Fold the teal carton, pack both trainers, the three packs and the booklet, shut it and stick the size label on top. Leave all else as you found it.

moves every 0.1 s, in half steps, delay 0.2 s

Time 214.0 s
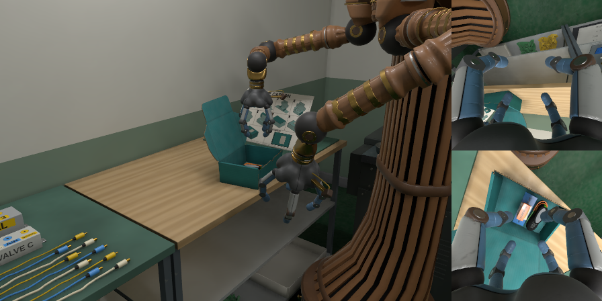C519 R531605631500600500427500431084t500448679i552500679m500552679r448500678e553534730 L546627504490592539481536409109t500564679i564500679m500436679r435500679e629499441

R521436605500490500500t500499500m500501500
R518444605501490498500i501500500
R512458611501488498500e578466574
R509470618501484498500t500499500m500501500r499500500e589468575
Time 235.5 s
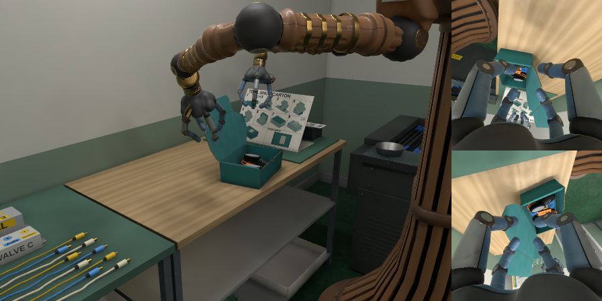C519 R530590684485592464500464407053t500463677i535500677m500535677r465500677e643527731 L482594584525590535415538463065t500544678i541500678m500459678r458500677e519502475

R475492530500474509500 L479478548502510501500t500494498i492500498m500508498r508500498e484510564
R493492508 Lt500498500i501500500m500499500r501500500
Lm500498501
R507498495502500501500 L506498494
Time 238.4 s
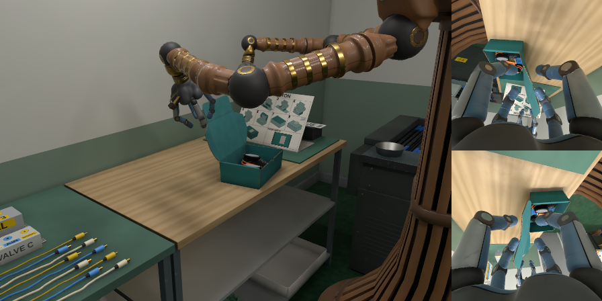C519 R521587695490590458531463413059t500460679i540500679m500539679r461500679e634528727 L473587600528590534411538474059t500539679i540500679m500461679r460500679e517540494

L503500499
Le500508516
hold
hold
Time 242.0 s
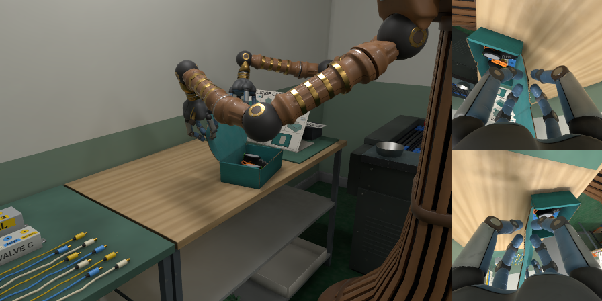C519 R517605688493590457527460413028t500476679i525500678m500524679r476500679e626556713 L480604607521591536423538449029t500525679i523500679m500476679r475500678e526563499

Rt500505500i496500500m500495500r505500500 Lt500495500i495500500m500505500r504500500
Rt500505500i496500500m500495500r505500500 Lt500495500i495500500m500505500r505500500
Rt500505500i495500500m500495500r505500500 Lt500495500i495500500m500505500r505500500
Rt500505500i495500500m500494500r505500500 Lt500495500i494500500m500505500r505500500
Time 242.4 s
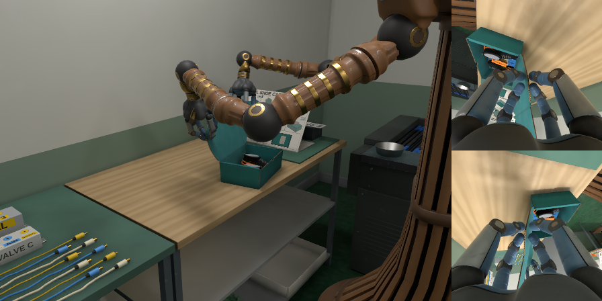C519 R517605688493590457527460413017t500482679i521500679m500518679r481500679e626556713 L480604607521591536423538449018t500518679i518500679m500481679r480500679e526563499

Rt500505500i495500500m500494500r505500500 Lt500495500i499500500m500505500r500500499
Rt500501500i495500500m500499499r501500500 Lt500500499m500506500
Rt500507496i491500495m500489494r510501494 L503500499m500506499r499500499
Rt500516489i478500485m500476483r524501484 Lt500493496i489501494m500508495r508499496
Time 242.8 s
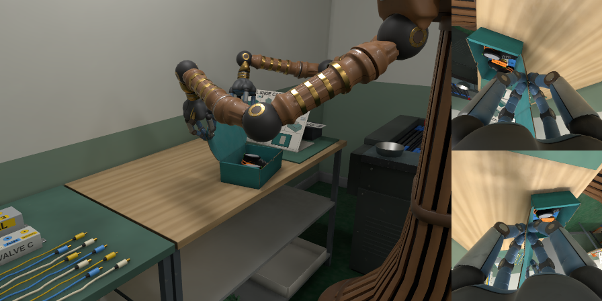C519 R517605688493590457527460413007t500487680i516500679m500513680r485499680e626556713 L480604606521591536423538448008t500514680i514499680m500486679r483500679e526563499

Rt500524483i468499475m499465474r535501474 Lt500482491i476501486m500520486r522499488
Rt500524483i468498476m499465473r534501474 Lt500474484i465500475m500531475r533499478
Ri469498477 Lt500474483i464501473m500535472r532499477
Ri470497477 Li465503473m500536472r529498479
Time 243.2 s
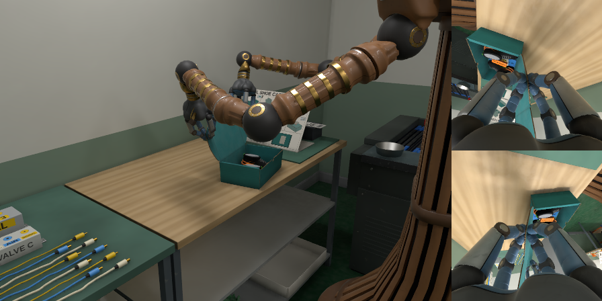C519 R517605688493590456527460413002t500489678i512501677m501511678r488499678e626556713 L480604606521591536423538449003t500512678i512499679m500489679r486501677e526563499

L501496498
Rr532502476 Lm501535472
hold
hold
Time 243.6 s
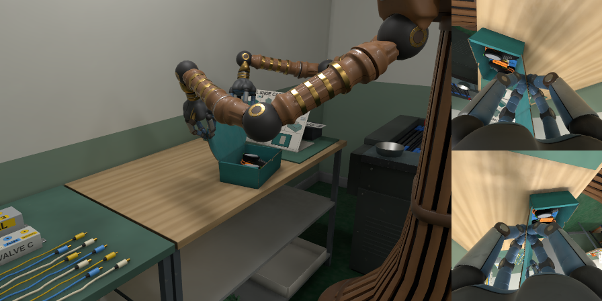C519 R517605688493590456527460413002t500489678i512501677m501511678r489499677e626556713 L480604606521591536423538449001t500510678i511498678m500489678r488501676e526563499

R516496491504518502500 L519492494500484504500e507508483
R528490481507538504500e554528513 L535490490498466508500
R537488474509544505500i470496478m498466474r532503476 L542490489498460508500
R535490473507544504500 L540490490500462509500i465504473r528497480
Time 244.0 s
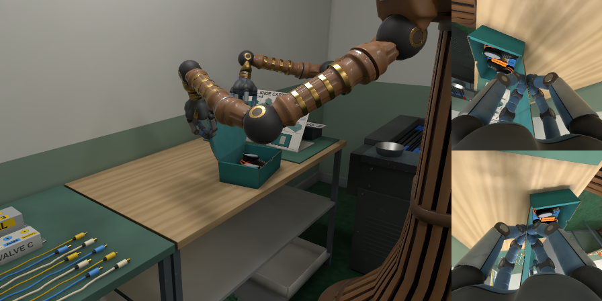C519 R519605687489590459519461410002t500489678i512501677m501511678r489499677e629558714 L482604606516592537427536442001t500510678i511498678m500489678r488501676e527564497

R531494476505544503500 L537494495501462507500
R528496474505544503500 L535498498500462504500
R526496473505542503500i470496478m496466474 L535498498498462504500
R525496470504542502500 L537498499500462504500m501536471r527497481
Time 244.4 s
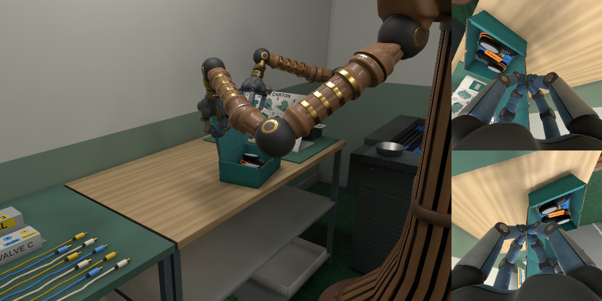C519 R525603682474592471489467406002t500489678i512501677m501511678r489500677e642566715 L490602604499592538446532422001t500510678i511498678m500489678r489501676e533572489

R526496469504544502500e518526487 L537498499499460506500
R526498469504544502500e514524487 L536500501499460506500
R522502471503544504500 L534502505502462505500
R516504470504544505500 L530504507502462505500
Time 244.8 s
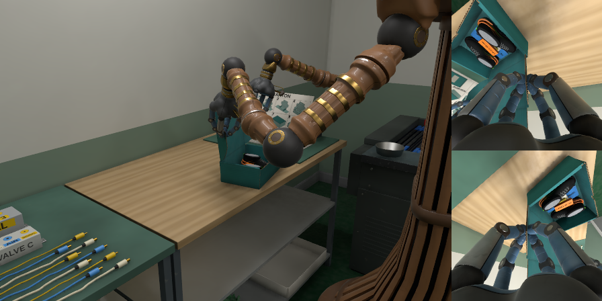C519 R530602676465592485459470414001t500489678i512501677m501511678r489500677e649573713 L497602604484592535470529409001t500510678i511498678m501489678r489501676e539578489

R514504469504542505500i471495478m495466474 L530504507502462505500
R513504468503542506500 L530504507503462506500t501476484r526497482e514524524
R513504468503544506500 L530506507505462507500
R513506468503544506500m494466473r530502477 L529506509505462507500
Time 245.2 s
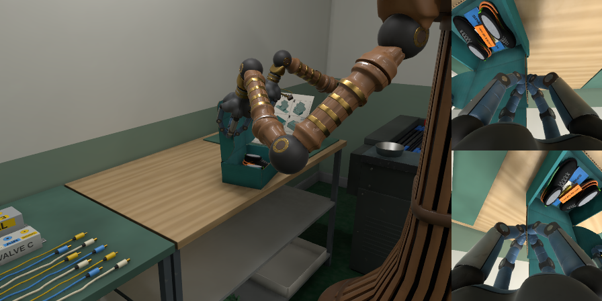C519 R534603671459591500434470431001t500490678i512501677m502511678r490500677e651580708 L503603606470591530496530405001t500510678i511498678m501489678r489501676e543585493

R510508469502544508500 L527508510505462507500
R507508470501544510500 L527510510505462507500
R506510469503544511500 L528514506508468511500
R508512473505540512500e482526463 L530522498509478516500t501476483i465504473m500537470r525497483
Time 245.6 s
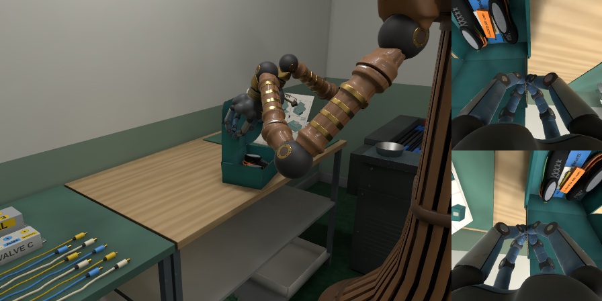C519 R536604664456588516417467455001t500489678i512500677m502511678r490500677e648587700 L508604607457587524522535409001t500510678i511498678m501489678r489500676e548591499

R521522475507524520500m493466473e527532471 L534530487513488523500t501476483e556536464
R535530478513508530500e577540480 L537536482515496526500t501476483
R543536480517500532500e600534488 L536542481513502527500t501476483r524497483
R541542483516496529500 L530546482510506528500t501476483
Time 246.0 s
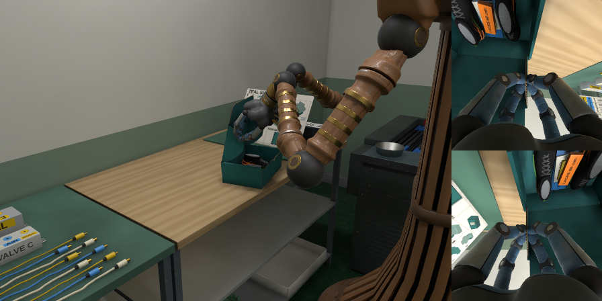C519 R539608659450581530414457473001t500489678i512500677m502510678r490499677e648594692 L515608607442578525528547416001t500510678i511498678m501489678r489500676e557598498

R535546485516494529500 L525548484511506526500t502476483m500537469
R533550486517494527500t501524483m492466473 L521552482511506526500t502476483r524496484
R530554491516492525500 L518554483508506527500t502476483r523496484
R526552494516492520500 L516550484505508523500t502476483
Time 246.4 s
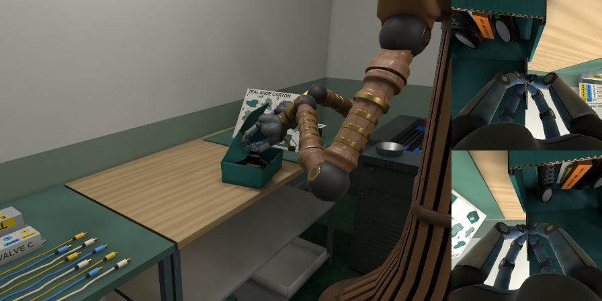C519 R546616656431561538428441464001t500489678i512500677m502510678r490499677e670599692 L521616603427560534513560421001t500510678i511499678m501489678r489501676e568600481

R518536496510494510500 L510532490501506512500t502476483
L503514495t502476483
Lt502476483r523495485
Lt502476483
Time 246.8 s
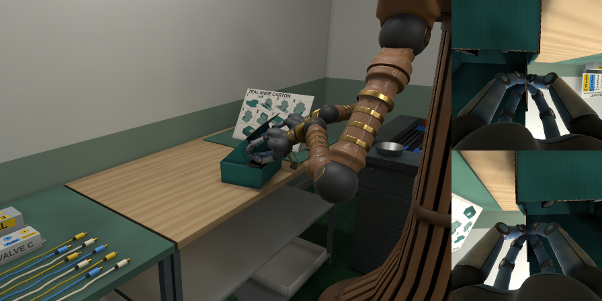C519 R550623655421547541438436454001t500489678i512500677m502510678r490499677e681595697 L524623601421547539501564423001t500510678i511499678m501490678r489501676e570596470

Rt501524483i471494479m491466474r530503478 L503498499500500500500t502476483r522495485
Lt502476483
Lt502476483
Lt502476483i464504473
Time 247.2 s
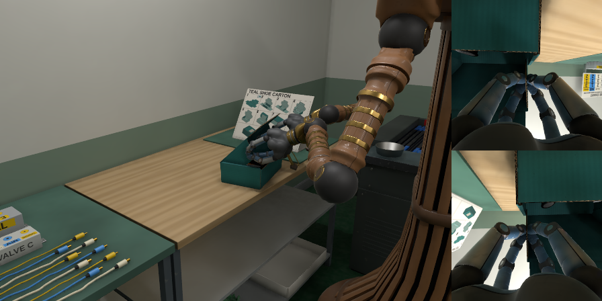C519 R550623655422547541438436454001t500489678i512500677m501510678r490499677e681595697 L524623601421547539500565424001t500510678i511499678m501490678r489501676e570596470

Lt502479486i469503478m500532475r519496488
Rt501524483m490466474 Lt501491495i486502492m500515491r508498496
Rt501524483 Lt500501500i500500499m500499500r499500500
Rt501524482 Li501500500
Rt501524482r529503478 Lt500501499i501500499m500499499r499499499
Rt501524482 Lt500501499i501500499m500499499r499499499
Rt501525482 Lt500504499i503500499m500496499r496499499
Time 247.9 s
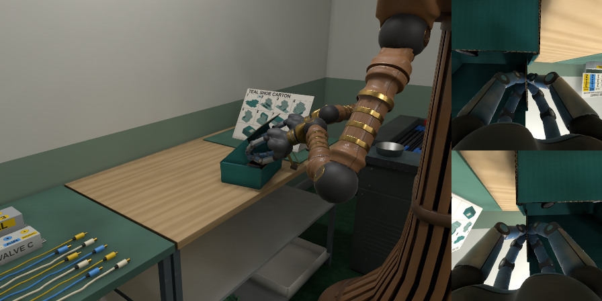C519 R550623655422547540438436454001t500489678i512500677m501510678r490499677e681595697 L524623601421547539501564423005t500512679i514499679m501488679r487501677e570596470

Rt501525482 Lt500512500i509501500m499490501r488499502
Rt502525482m489466473r529504478 Lt500514500i509501501m499490501r484499503
Rt502525482 Lt500512500i507501501m499492501
Rt502525482 L503498499t500507499r495499501
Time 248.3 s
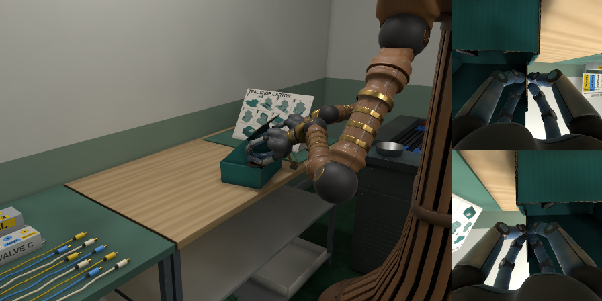C519 R550623655422547540438436454001t500489678i512500677m501510678r490499677e681595697 L524623601421547539501564423015t500518678i517499678m501483678r483501676e570596470

Rt502525482i472493478 L526482487499500497500t500499500r502500500
Rt502525482 L555462471498498495500t500496501r504500500
Rt502525482r529504479 L559454463495500488500
Rt502525482i472493479m488467474 L545458463492502477500
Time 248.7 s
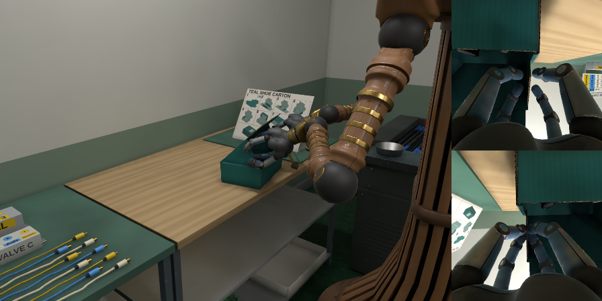C519 R550623655422547540438436454001t500489678i512500677m501510677r490499677e681595697 L526622600421548539501564423034t500529678i524500679m500476679r472500679e570596470

Rt502525482 L520464463489504467500t500499500e519506490
Rt502525482 L501470464487506461500e520510497
Rt502525482 L498478474490504467500
Rt502525482 L499488488495502484500
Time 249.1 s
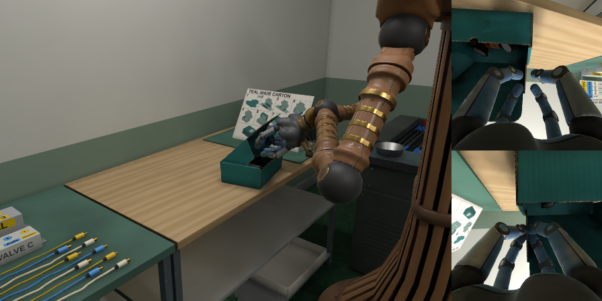C519 R550623655422547540438436454001t500489678i512500677m501510678r490499677e681595697 L535613592431562537510559420030t500525679i524500679m500476679r475500679e572595466

Rt502525482
Rt502525482 L503500499
Rt502525482m487467474
Rt502525482
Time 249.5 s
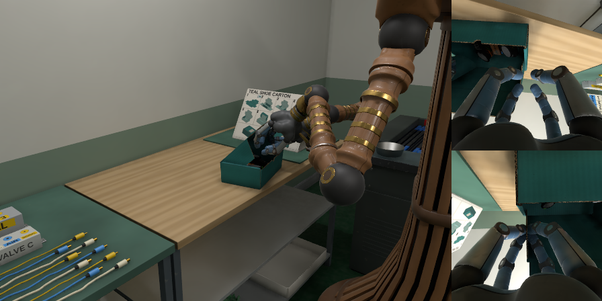C519 R550623655422547540438436454001t500489678i512500677m501510678r490499677e681595697 L535611588442573536516553417030t500525679i524500679m500476679r475500679e573596466

Rt502525482
Rt502525482
Rt502525481r528504479
Rt502525481i472492479 L501500498
Rt502525481
Rt502525481
Rt502525481
Rt502526481m486467473
Rt502526482m486467474 L499498497499500497500
Rt502526482 L488490484498504483500e517510502
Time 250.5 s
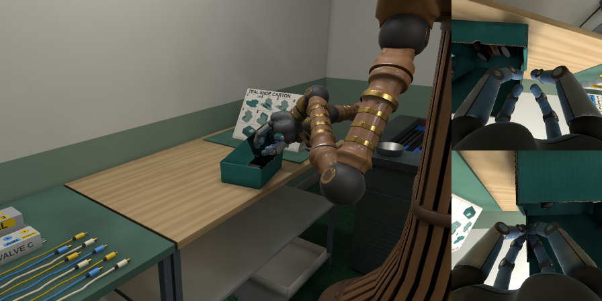C519 R550623655422547540438436454001t500489677i512500677m501510677r490499677e681595697 L535611588442573535516553417030t500525679i524500679m500476679r475500679e573595466

Rt503526482r528505480 L476482469496508466500e514510503
Rt503526481 L472474464495508459500e480492507
Rt503526481 L475464471492508459500e441474516
Rt503526481m485467474 L482456479490506460500e423468529
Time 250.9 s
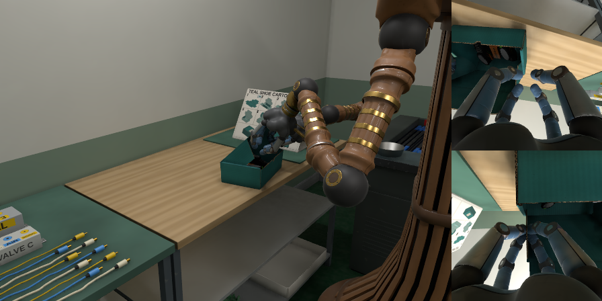C519 R550623655422547540438436454001t500489678i512500677m501510677r490499677e681595697 L532609584457583535522548415030t500525679i524500679m500476679r475500679e575597466

Rt503526481 L495446493488504468500e400446532
Rt503526481 L507438504483502477500e379416530
Rt503526481 L512436511480502482500e374398534
Rt503526481i473491480 L516434520478502481500e385406556
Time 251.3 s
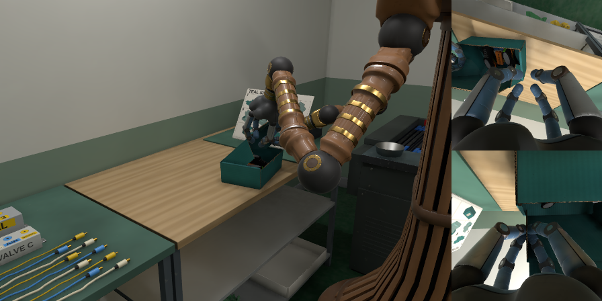C519 R550623654422547541438436454001t500489678i512500677m501510677r490499677e681595697 L530599580482594529530534411030t500525679i524500679m500476679r475500679e559589471

Rt503526481 L519432528477500479500e399418582
Rt503526481 L523442546479500480500e406408585
Rt503526481 L525464571483502482500e410388581
Rt503526481 L527486589484502482500e419378586
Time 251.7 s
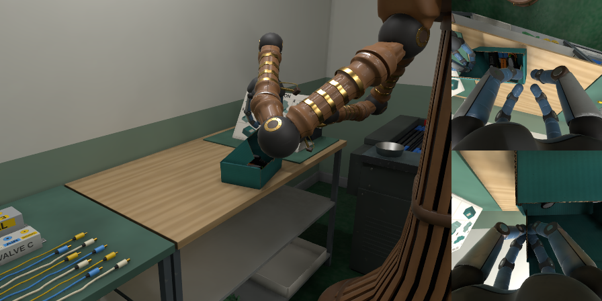C519 R550623654422547541438436454001t500489678i512500677m501510677r490499677e681595697 L534585584496599514533514407030t500525679i524500679m500476679r475500679e534569482

Rt503526481m484467474 L530500600486502483500e433380594
Rt503526480 L529504607489500483500e447382601
Rt503526480 L529506607489500483500e462392607
Rt503526480 L527506606491500484500e480418617
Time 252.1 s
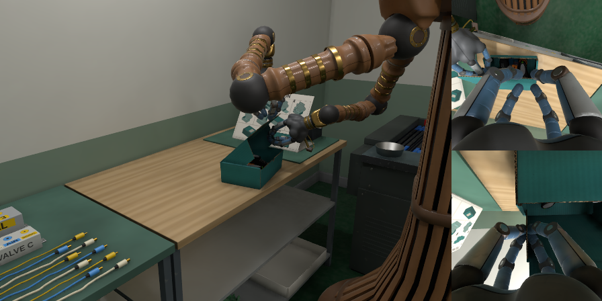C519 R550623654422547541438436454001t500489678i512500677m501510677r490499677e681595697 L540583603509600501532498405030t500525679i524500679m500476679r475500679e517543502

Rt503526481 L526506607491500484500e498462622
Rt503526481 L526508603491500484500e511496622
Rt503526481 L527512597490500485500e519508615
Rt503526481 L527518572492500489500e520514588
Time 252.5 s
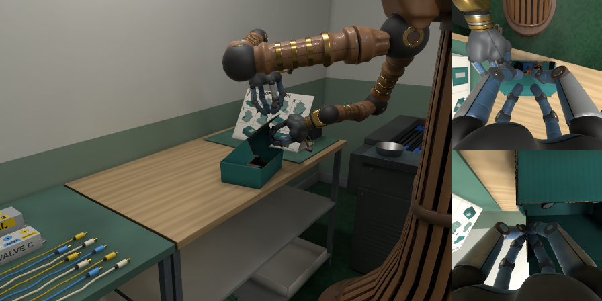C519 R550623655422547540438436454001t500489678i512500677m501510677r490499677e681595697 L546584627522597491531484406030t500525679i524500679m500476679r475500679e512526527

Rt503526481 L531530531e512518541
Rt502515490i484496490m495480487r516503490 L525532500
Rt500501499i498499499m499498499r502500499 L514516492
Rt500499500i501500500m500501500r499500500
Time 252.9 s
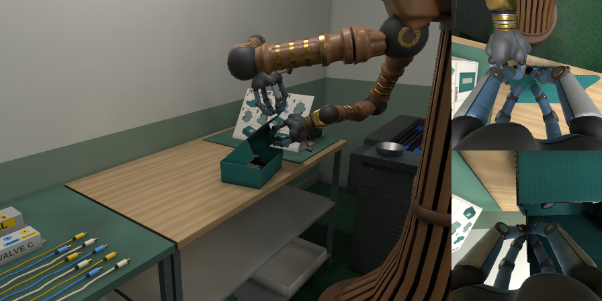C519 R550623655422547540438436454001t500489678i512500677m501510678r490499677e681595697 L552589639529595485529477407030t500525679i524500679m500476679r475500679e515528546

Rt500499500i501500500m499501500r499500500
Rt500499499i501500499m499501499r499501499
Rt500498499i502500499m499502499r498500499
Rt500491500i508500500m498510500r492501500
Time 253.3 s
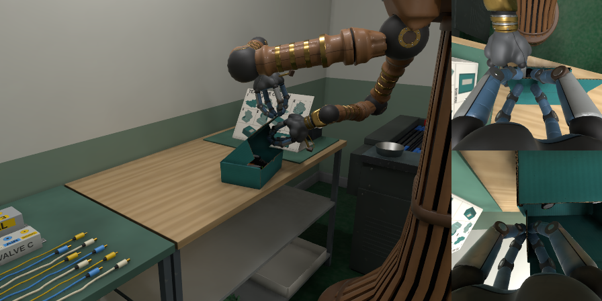C519 R551624655422548540437436455007t500487678i514500678m502513678r487499678e682595697 L553591638528595486530478407030t500525679i524500679m500476679r475500679e515529545

Rt500488500i509500501m498513500r490501501
Rt500489501m498512501r491501502
Rt500496501m500505501
R516488491t500500501i502500501r497500501
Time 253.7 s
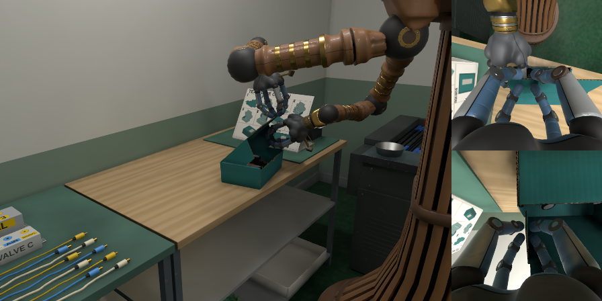C519 R550624655422549540437437455026t500477678i522500678m500522678r480500677e681595697 L553591638528595486530478407030t500525679i524500679m500476679r475500679e515530545

R546466477497500496500m500499501
R561456481493496492500t500503500i499500500m500497500r501500500
R552464501483492489500t500506497i492500496m500492496r509500496
R535478524474488486500t500501500i499500500m500498500r501500500
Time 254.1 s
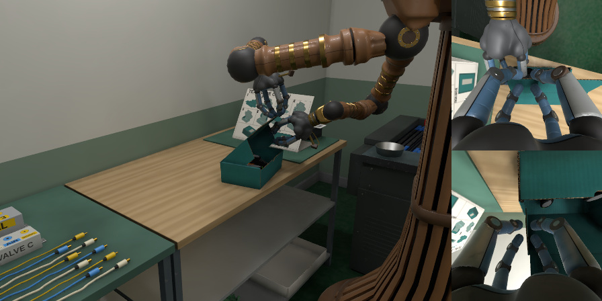C519 R557619652423551539436437456031t500475679i524500679m500525679r476500679e683595698 L553591638528595486530478407030t500525679i524500679m500476679r475500679e515529545

R520492543468484483500t500501500i500499500m500499500r501500500
R510498553465482481500t500506497i492500496m500491496r508500496
R504500552464482483500t500500501i500500501m500500501r500500501 Lr501500500
R500502550463482484500t500502502i499500502m500498502r501500502
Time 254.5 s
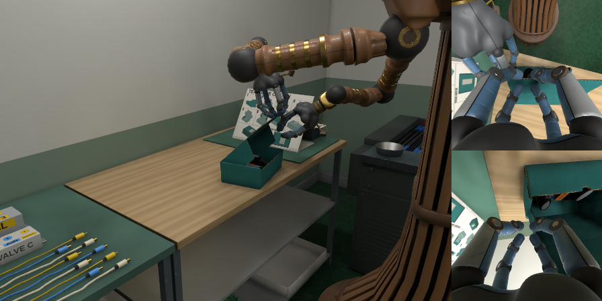C519 R564617658427565520433436462024t500478678i521500678m500522678r479500678e693583708 L553591638528595487530478407030t500525679i524500679m500476679r475500679e515530545

R489506542464484483500m500501503r499500503
R471510532465484481500t500504500i497500501m500497501r503500501
R456514522465484481500t500506500i495500500m500495500r505500500
R446518516465486481500t500506500i495500500m500495500r505500500
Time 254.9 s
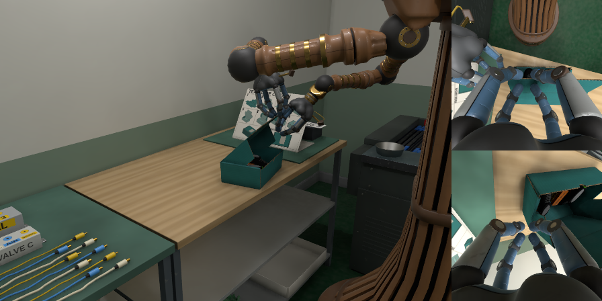C519 R562619667435576492429436471018t500481679i519500679m500519679r482500679e699562721 L553590638528595486530478407030t500525679i524500679m500476679r475500679e515529545

R441520511468488480500i495500500m500495500r504500500e413454526
R437520511469488481500t500506497i491500496m500491496r509500496e420510500
R433522509468488483500t500501500i499500500m500498500r501500500e426560478
R433524507467488482500t500505500i495500500m500495500r505500500e423588461 Lr499500500
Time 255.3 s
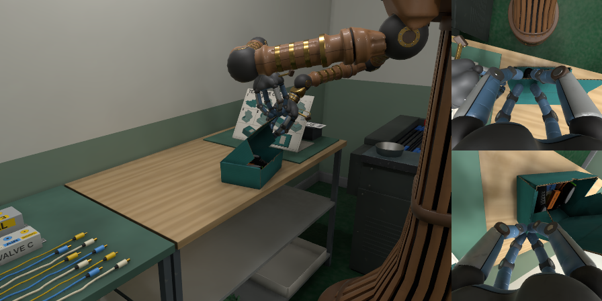C519 R551624669449580467422442479006t500487679i514500679m500513679r487500679e684547731 L553591638528595486530478407030t500525679i524500679m500476679r476500679e515529545

R456516501475490487500e442570464
R486506497t500506499i494500499m500493499r507500499e475528484
Rt500508496i490500495m500489494r511500494
Rt500518489i475500485m500474484r525500484
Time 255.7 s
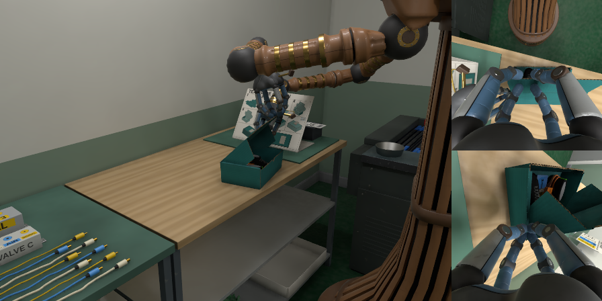C519 R540628670462576447417447484003t500489681i512500681m500512681r488500681e670560724 L552591639528595486530478407030t500525679i524500679m500476679r475500679e515529545

Rt500527482i463500473m500462472r537500472
Rt500529480i461500469m500460468r540500469
R497498496 L497500496r501501500
R498498492m500461469 L498500495
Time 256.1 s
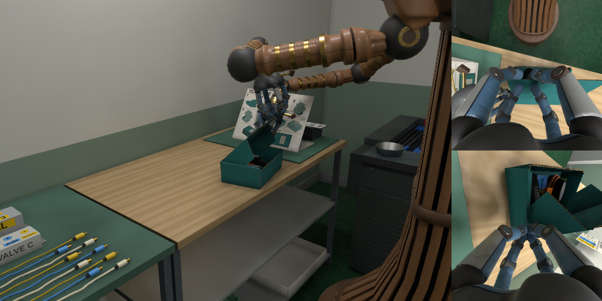C519 R540628670461576447417447484000t500491679i510500680m500509680r490500680e670561724 L553590638528595487530478407030t500525679i524500679m500476679r475500679e515529545

hold
hold
hold
R496516482 L501498494r499501501
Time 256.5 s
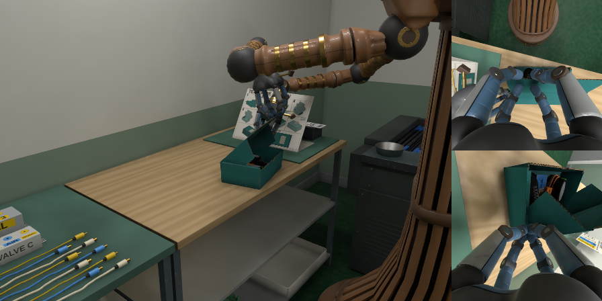C519 R540628670462576447417447484000t500492679i510500679m500509680r490501680e669561724 L552591638528595487530478407030t500525679i524500679m500476679r476500678e515529545

R491532466500502500500 L501498489502502501500
R493536471 L500498487501502503500
R499530488 L505502487502500505500
R502528496t500527481 L524526481505500512500
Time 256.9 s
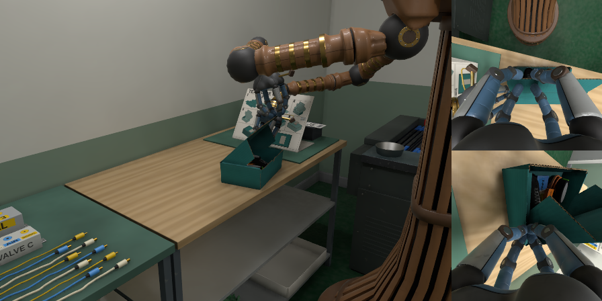C519 R538632666461576447417447485000t500492679i510501679m500510680r490501680e668563723 L552591637528595487529479407030t500525679i524500679m500476679r475500679e515529544

L544556474510500519500
L549570472513500523500r500501500e501526478
Ri462497471 L548572474513500526500e501522485
Rr539498469 L545574476514500528500e504526493
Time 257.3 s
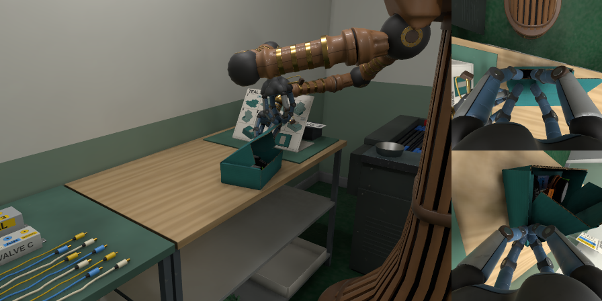C519 R539633666460574446417446486000t500493679i510503679m500511680r490502680e668565721 L559599633516598492531487406030t500525679i524500679m500476679r475500679e515532540

L538578480516500529500e507530499
L532580483515500531500r500501499e510532507
L524580486517500532500e514532517
L520580488517500532500e515534522
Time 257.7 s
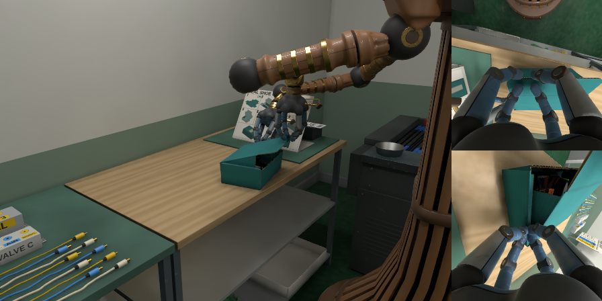C519 R539633665460574446417446486000t500493679i510503679m500511680r490502680e668566721 L567616629494600503532504405030t500525679i524500679m500476679r475500679e516537539

L516574491517500532500e519536528
L510558494518500535500r500499501
L505542496518500537500
L501536498519500540500m500499501
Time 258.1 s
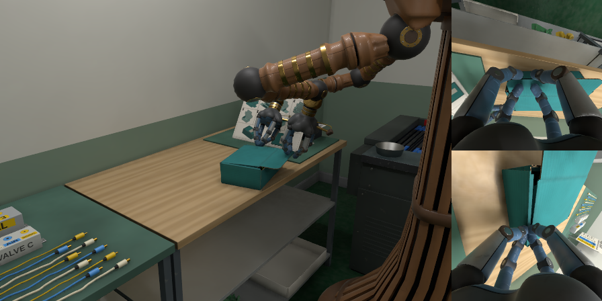C519 R539633665460574446417446486000t500493679i510503679m500511680r490502680e668566721 L571633627470594515528524407030t500525679i524500679m500476678r475501678e519545544

L498536499519500540500e530530553
L492536502520498538500e533530552
L486536504520498538500e536532551
L480534507517500539500
